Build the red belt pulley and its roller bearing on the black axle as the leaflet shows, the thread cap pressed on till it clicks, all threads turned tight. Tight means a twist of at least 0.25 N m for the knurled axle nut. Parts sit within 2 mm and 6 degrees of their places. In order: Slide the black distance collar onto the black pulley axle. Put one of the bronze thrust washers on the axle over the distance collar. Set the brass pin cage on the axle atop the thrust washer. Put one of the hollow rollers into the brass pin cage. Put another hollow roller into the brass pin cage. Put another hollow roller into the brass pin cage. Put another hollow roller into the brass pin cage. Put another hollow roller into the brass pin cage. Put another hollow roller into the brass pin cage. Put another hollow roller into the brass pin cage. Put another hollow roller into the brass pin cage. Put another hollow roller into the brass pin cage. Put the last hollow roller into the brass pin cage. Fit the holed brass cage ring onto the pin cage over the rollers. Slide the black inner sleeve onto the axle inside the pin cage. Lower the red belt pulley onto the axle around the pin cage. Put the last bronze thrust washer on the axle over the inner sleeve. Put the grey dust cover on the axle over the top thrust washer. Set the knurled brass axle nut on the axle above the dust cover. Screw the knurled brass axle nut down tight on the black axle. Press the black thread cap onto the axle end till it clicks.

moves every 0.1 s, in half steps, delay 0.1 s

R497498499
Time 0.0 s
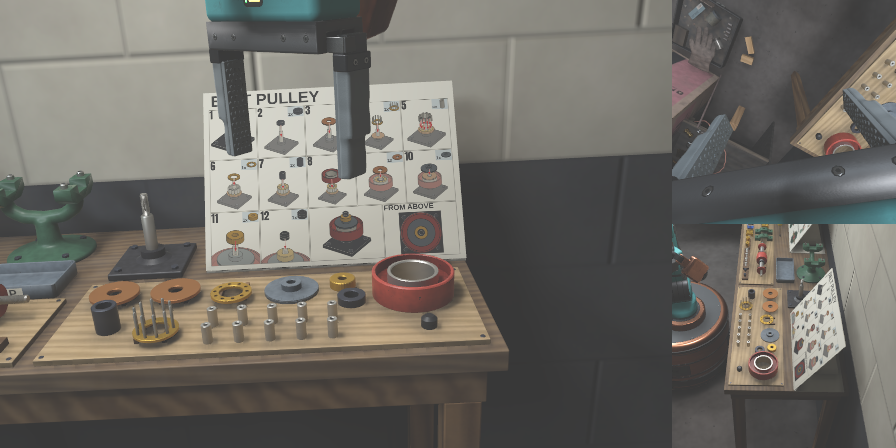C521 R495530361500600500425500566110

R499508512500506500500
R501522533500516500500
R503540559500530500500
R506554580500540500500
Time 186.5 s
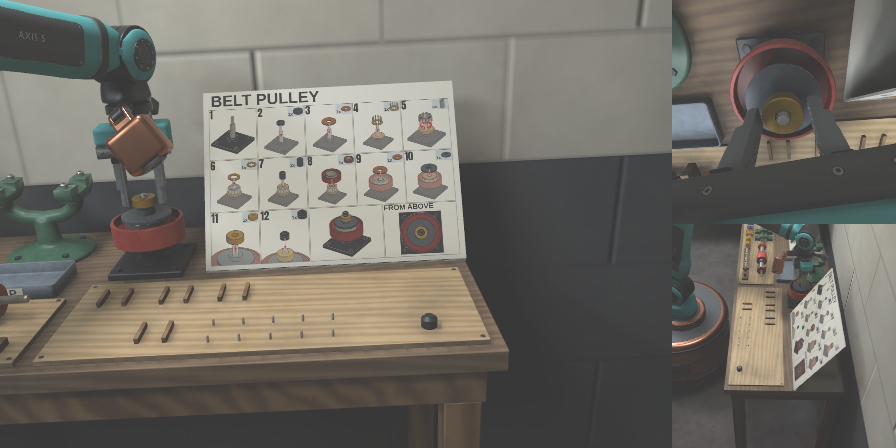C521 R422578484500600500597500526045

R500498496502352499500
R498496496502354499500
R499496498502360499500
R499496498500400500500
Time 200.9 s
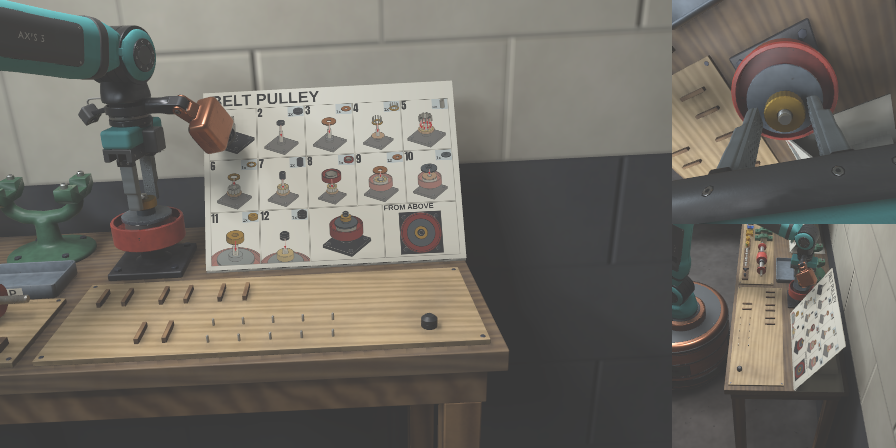C521 R422578484500600500507500600046

R501496497500568500460
R500496496500602500490
R500496496500616500490
R500496496500620500490
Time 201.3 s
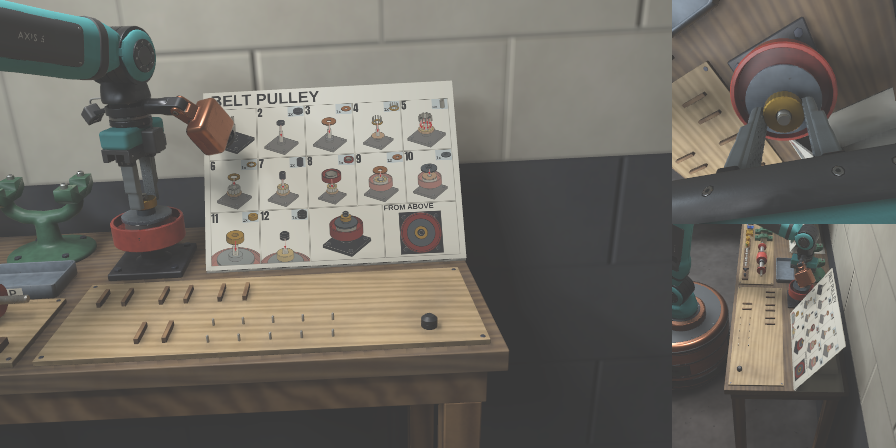C521 R422578484500600500540500592036

R500496496500620500500
R501496497500618500500
R501496497500618500500
R501496497500618500500
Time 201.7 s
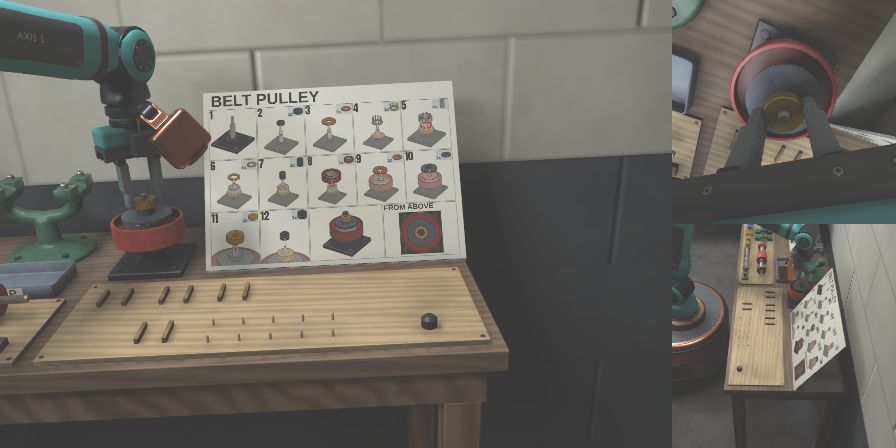C521 R422578484500600500584500554036

R501496497500612500500
R501496497500582500500
hold
hold
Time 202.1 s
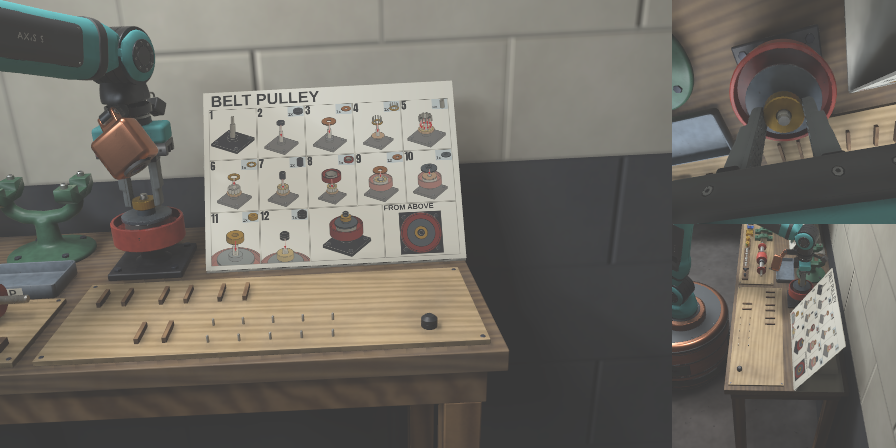C521 R422578484500600500600500495036

R501496497500504500500
hold
hold
hold
R501496497500454500510
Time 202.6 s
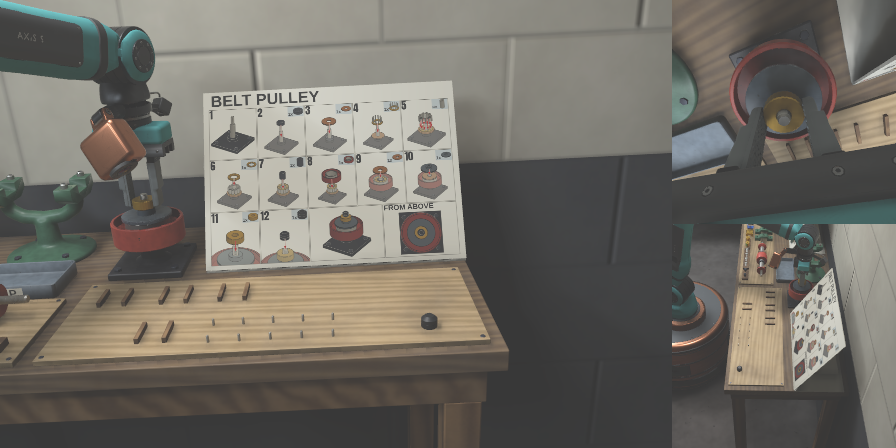C521 R422578484500600500599500488036

R501496497500408500509
R501496497500368500500
R501496497500356500500
R501496497500354500500
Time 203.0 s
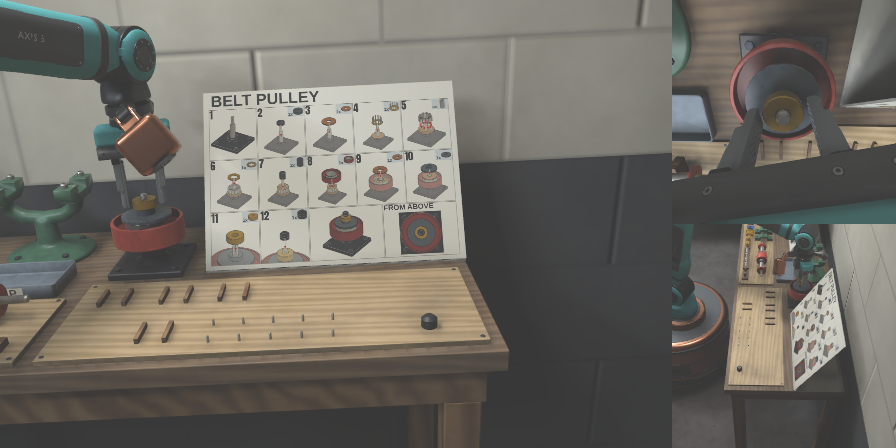C521 R422578484500600500589500545045

R500496496500352500500
R498498496502352499500
R498498496502360499500
R499498498502400499500
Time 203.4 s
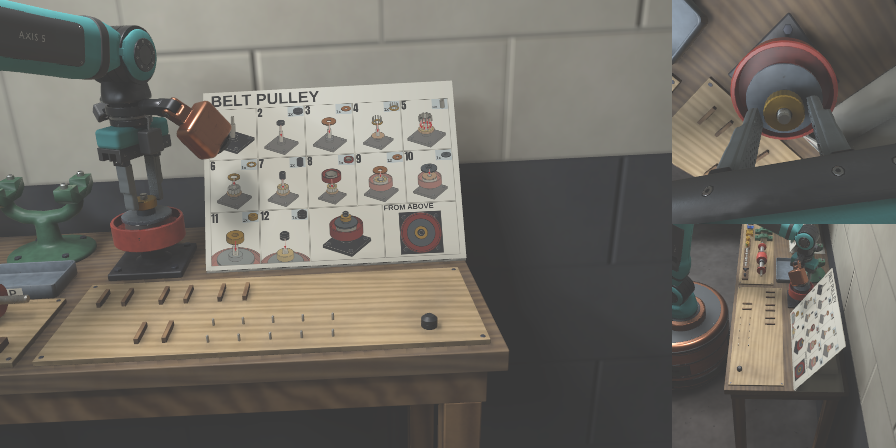C521 R422578484500600500527500596045

R501496497500450500460
R501498497500518500460
R501498497500570500462
R500496496500602500500
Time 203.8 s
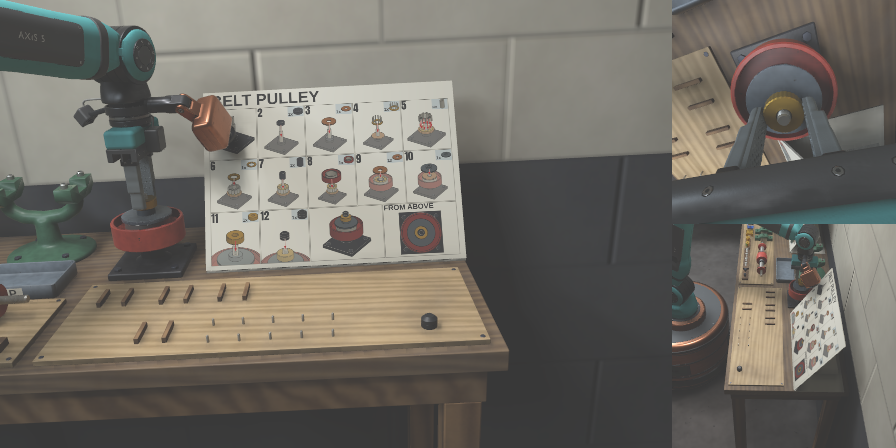C521 R422578484500600500518500598037

R500496496500616500500
R500496496500618500500
R500496496500620500500
R500496496500620500500
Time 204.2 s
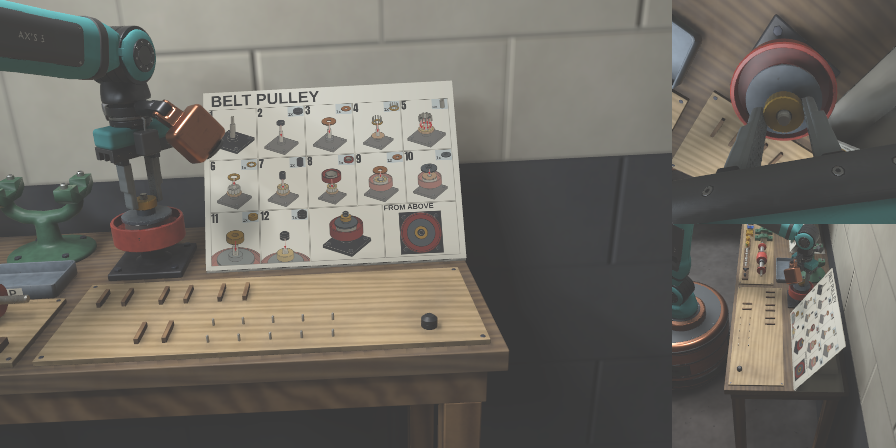C521 R422578484500600500568500574037

R500496496500620500500
R501496497500618500500
R501496497500612500500
R501496497500582500500
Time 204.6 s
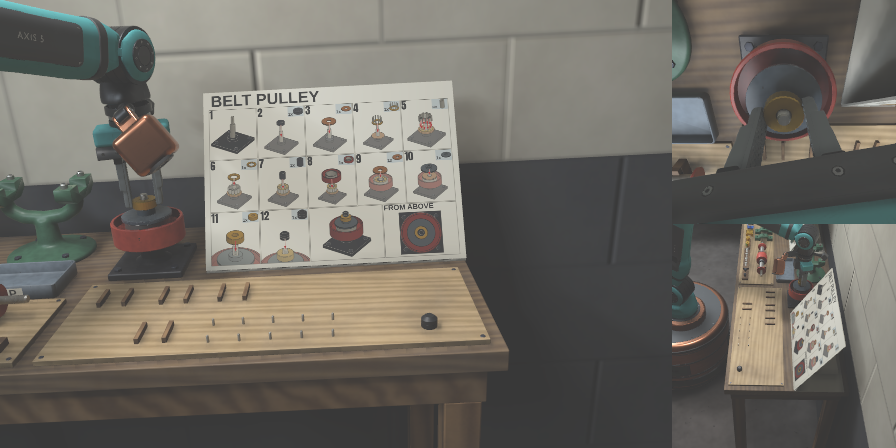C521 R422578484500600500599500516037

R501496497500538500510
R501496497500470500509
R501496497500412500500
R501498497500374500500
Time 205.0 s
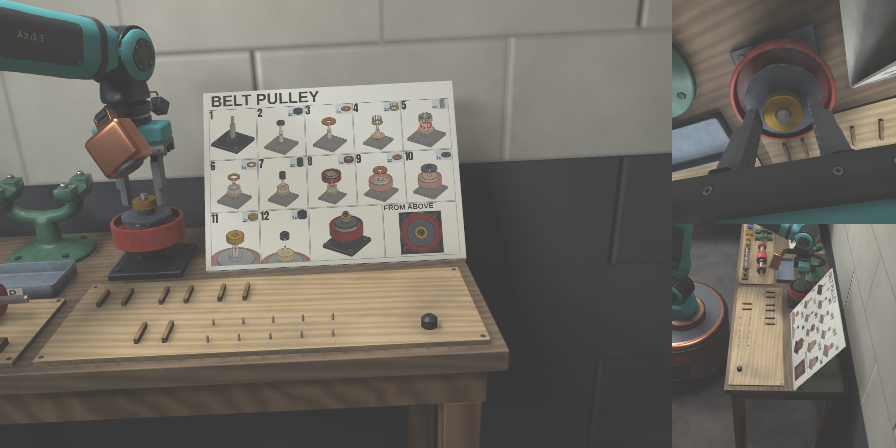C521 R422578484500600500600500500045

R501498497500358500500
R500498496500354500500
R498498496500352500500
R498498496502352499500
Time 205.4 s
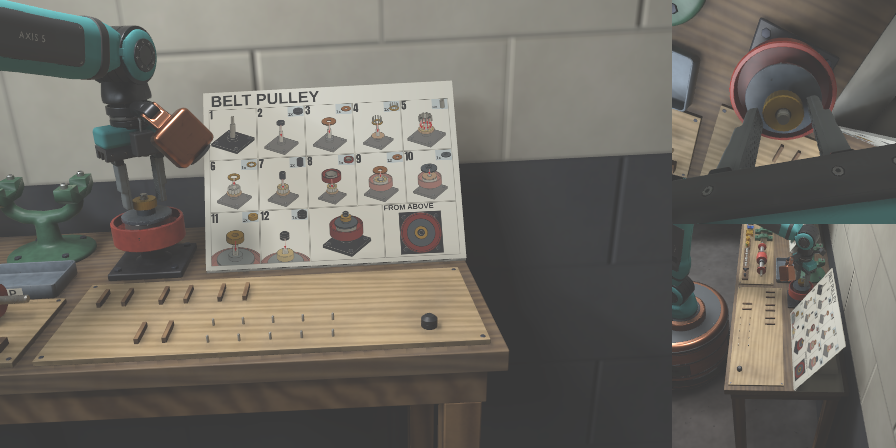C521 R422578484500600500571500570046

R499496498502360499500
R501496497502400499500
R501496497502450499460
R501498497500518500460
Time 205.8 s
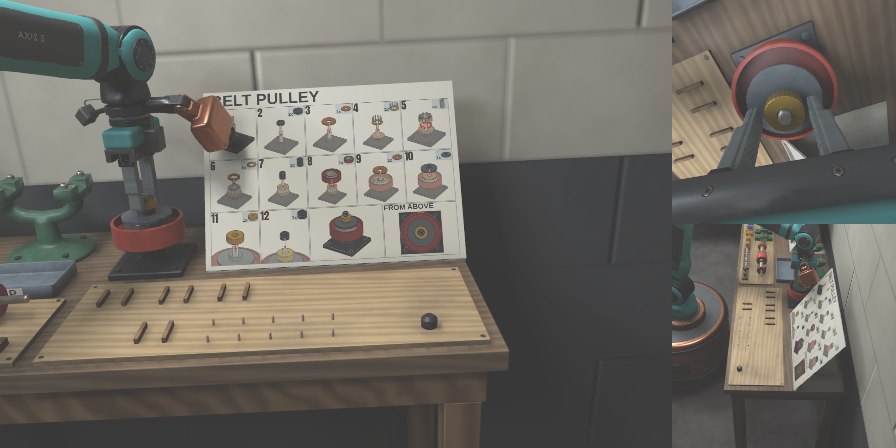C521 R422578484500600500507500600046

R501498497500570500460
R500498496500602500490
R500498496500616500490
R500498496500618500490
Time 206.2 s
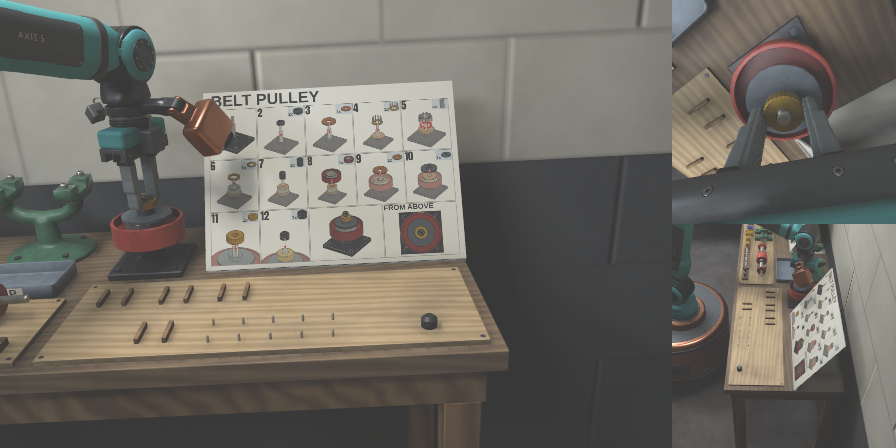C521 R422578484500600500540500592037

R500498496500620500500
R500496496500618500500
R501496497500618500500
R501496497500618500500
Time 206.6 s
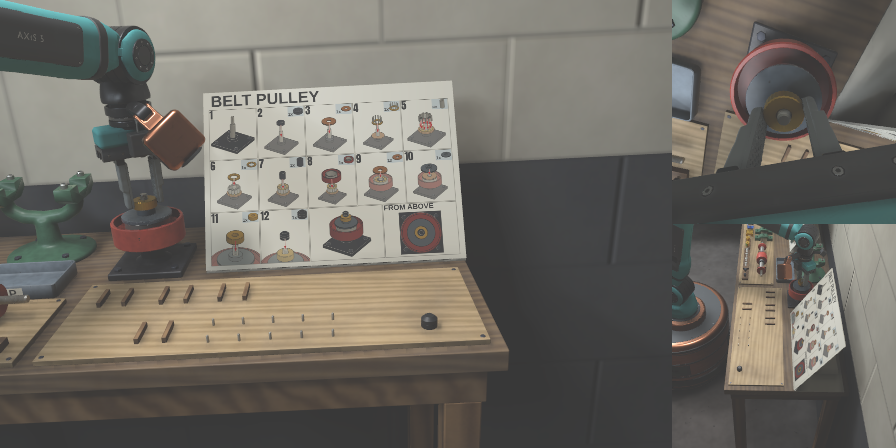C521 R422578484500600500588500547037

R501496497500612500500
R501496497500582500500
R501496497500538500510
R501496497500470500509
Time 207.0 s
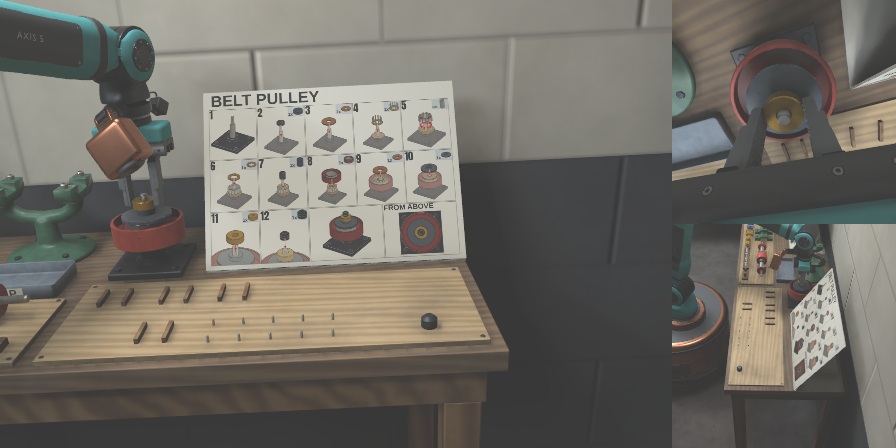C521 R422578484500600500600500491037

R501496497500412500500
R501498497500372500500
R501498497500356500500
R501498497500354500500
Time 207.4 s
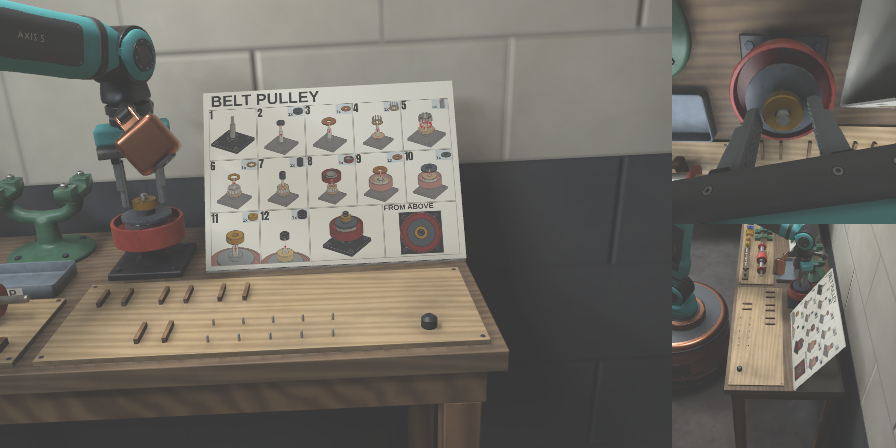C521 R422578484500600500593500536046

R498498496500354500500
R498498496500354500500
R498496496502360499500
R501496497502398499500
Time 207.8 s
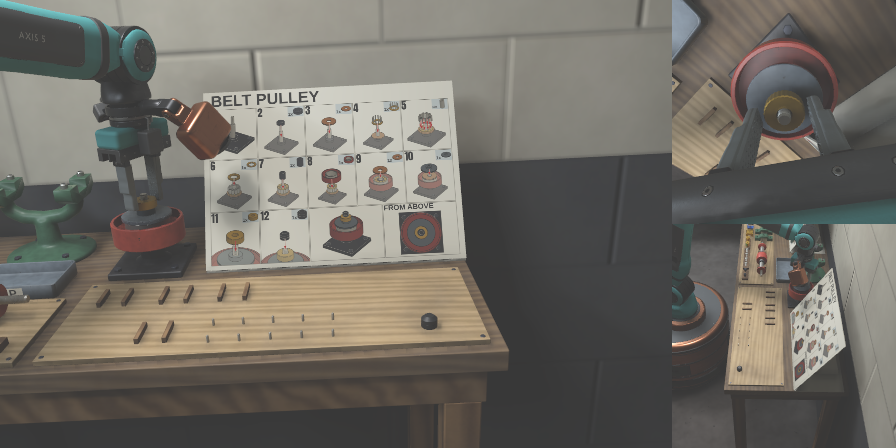C521 R422578484500600499537501593046

R501496497502450499460
R501498497502518499460
R501498497500570500460
R500498496500602500500
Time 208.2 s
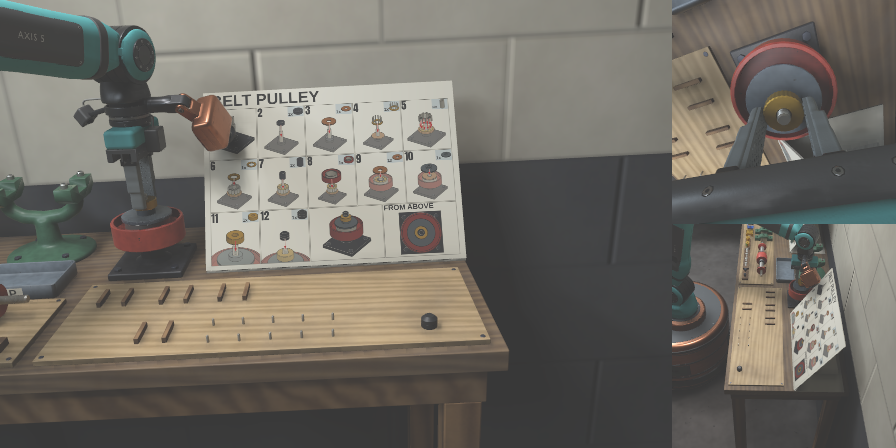C521 R422578484500600500512500599037

R500498496500616500500
R500498496500618500500
R500498496500620500500
R501498497500618500500
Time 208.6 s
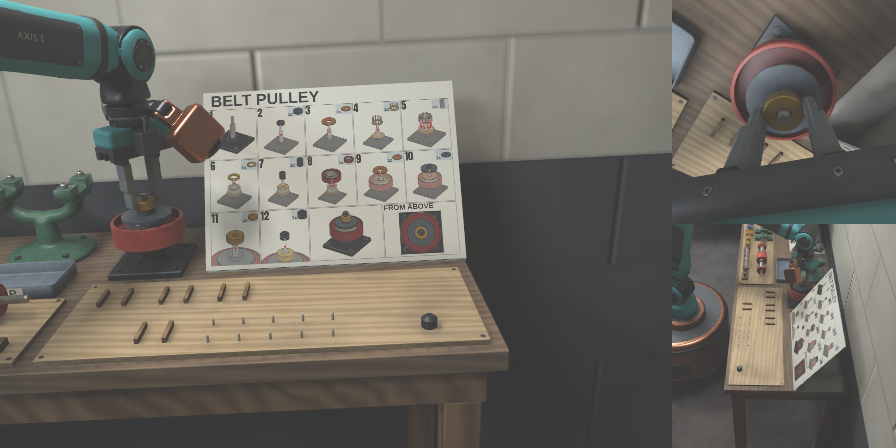C521 R422578484500600500568500573037

R501498497500620500500
R501498497500618500500
R501496497500612500500
R501496497500582500500
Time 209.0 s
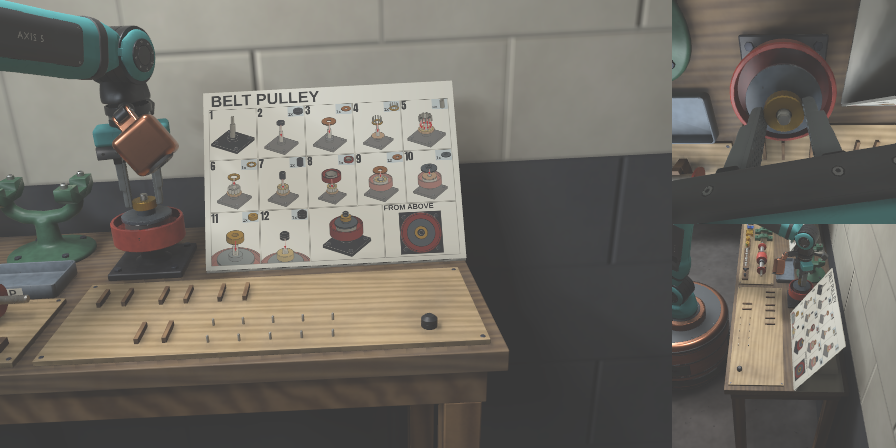C521 R422578484500600500599500516037

hold
hold
hold
hold
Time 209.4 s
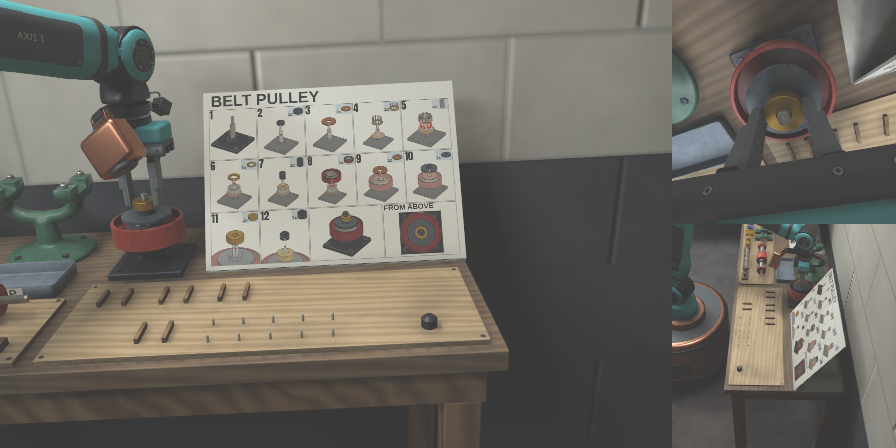C521 R422578484500600500599500488037

hold
R501496497500454500510
R501496497500408500508
R501496497500368500500
R501498497500356500500
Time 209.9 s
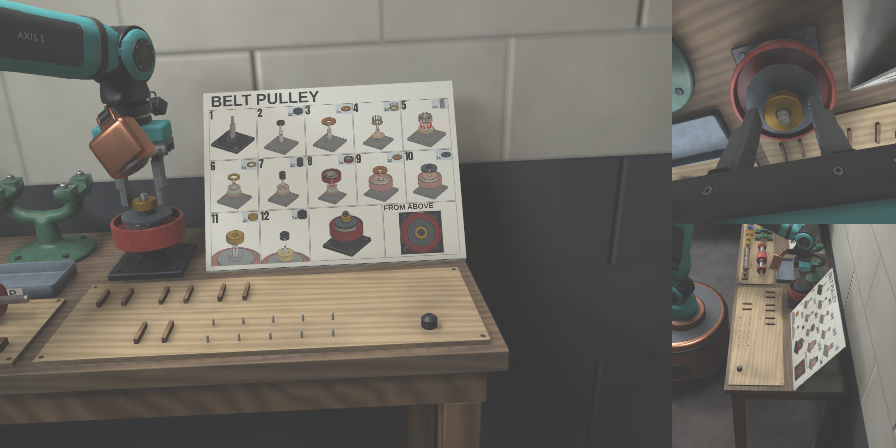C521 R422578484500600500599500516045

R500498496500354500500
R500498496502352499500
R498498496502352499500
R499496498502360499500
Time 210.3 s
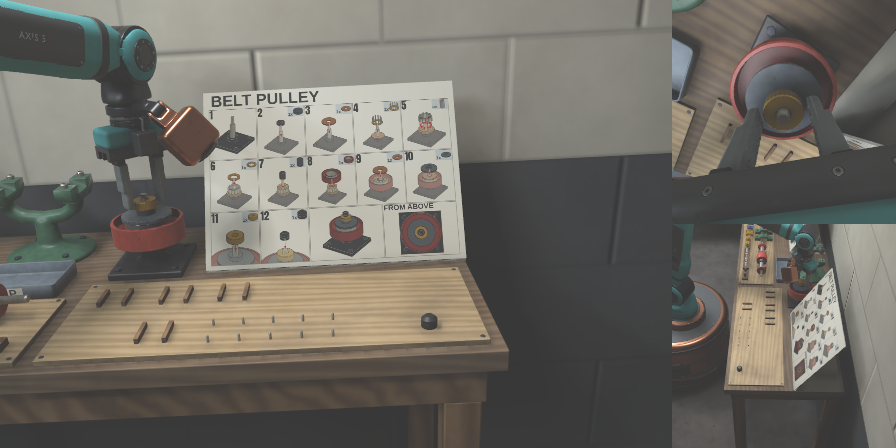C521 R422578484500600500563500577045

R499496498500400500500
R501496497500450500460
R501498497500518500460
R501498497502570499462
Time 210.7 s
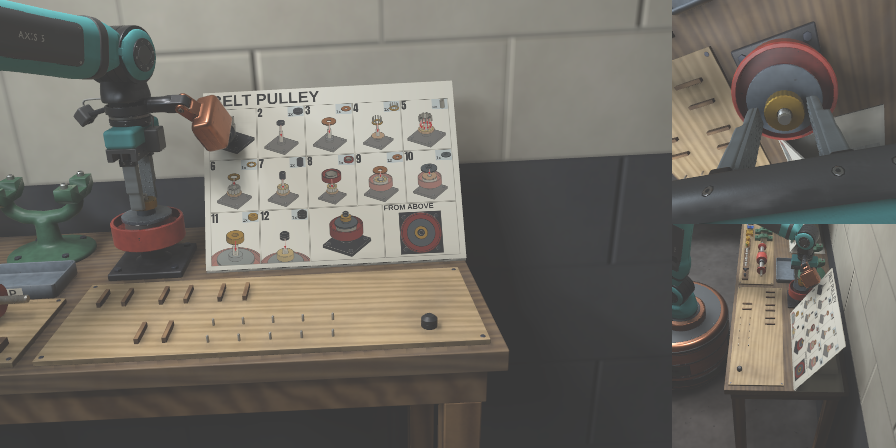C521 R422578484500600500505500600037

R500498496502604499500
R500498496502616499500
R500498496500618500500
R500498496500618500500
